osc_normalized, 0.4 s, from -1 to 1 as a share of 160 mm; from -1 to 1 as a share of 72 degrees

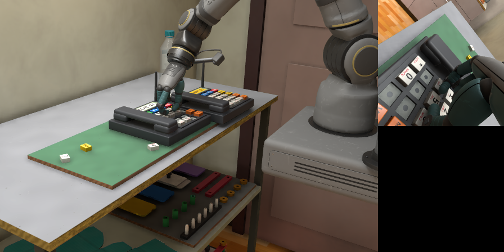R 407 188 754, 3 0 -100, 5 100 0, 10, tips 15 22 91, 15 53 92, 5 38 53. Base. Camera -121 992 1094, 47 -80 -36, -85 -52 4

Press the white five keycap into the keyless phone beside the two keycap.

[0.000, 0.000, 0.000, -0.007, 0.002, 0.006, 0.74, 0.000, 0.008, -0.007, -0.006, 0.013, 0.000, 0.000, -0.002, 0.045, 0.000, 0.000, 0.000]
